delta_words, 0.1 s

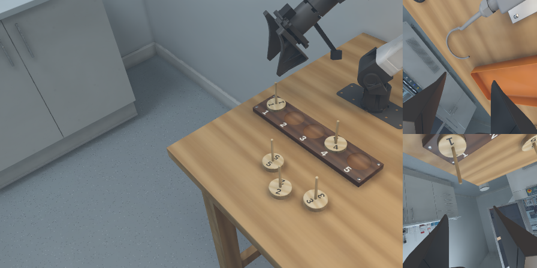R 97 573 828, -79 59 -17, 17 -6 -98, 75. L 467 592 164, -48 83 -28, 88 42 -24, 75. Camera 724, -10 68 73, 99 15 0

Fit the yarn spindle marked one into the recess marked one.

R right 2 down 1 near 1 tipright 1 close 1 L right 0
